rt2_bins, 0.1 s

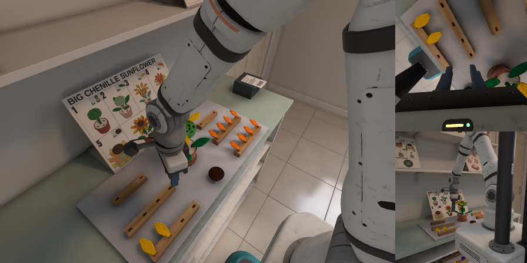R 464 21 154, 1 5 -100, 91 -42 -1, 37. Base. Camera 218 222 644, 43 -55 -71, -78 -63 2

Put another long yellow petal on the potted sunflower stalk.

0 126 135 123 126 129 99 170 128 128 128
